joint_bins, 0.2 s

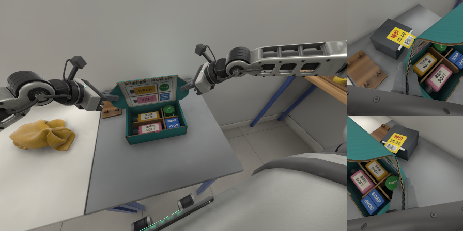R joints 101 76 -114 122 -107 30 7, 470 -225 961, 58 45 -68, 69 -71 12, 2. L joints 67 41 -71 105 -109 49 -5, 515 39 961, 41 -62 -67, -88 -46 -11, 2. Torso joints 407. Base. Head -23 50. Camera 111 -30 1275, 59 -25 -77, -38 -92 0

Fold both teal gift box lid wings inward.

114 126 138 147 57 147 222 0 121 125 129 147 77 139 198 0 128 128 128 128 128 128
